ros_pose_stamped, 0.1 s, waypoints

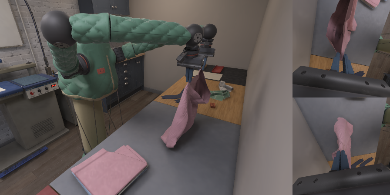R 849 -110 448, 0 17 -98, -100 0 0, 2. L 848 146 444, 0 -18 -98, -100 0 0, 11. Base. Camera 1043 -835 709, -46 76 -45, 85 52 0
right_pose: {position: {x: 0.8492, y: -0.1096, z: 0.4480}, orientation: {x: -0.705, y: 0.704, z: 0.062, w: 0.062}}
right_gripper: {position: 0.0020}
left_pose: {position: {x: 0.8484, y: 0.1459, z: 0.4438}, orientation: {x: 0.703, y: -0.706, z: 0.064, w: 0.063}}
left_gripper: {position: 0.0112}
base: {forward: 0.0000, left: 0.0000, turn_left: 0.000}

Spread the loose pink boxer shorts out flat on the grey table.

right_pose: {position: {x: 0.8492, y: -0.1096, z: 0.4880}, orientation: {x: -0.705, y: 0.704, z: 0.061, w: 0.062}}
right_gripper: {position: 0.0009}
left_pose: {position: {x: 0.8484, y: 0.1459, z: 0.4838}, orientation: {x: 0.699, y: -0.710, z: 0.063, w: 0.059}}
left_gripper: {position: 0.0055}
base: {forward: 0.0003, left: 0.0001, turn_left: 0.000}
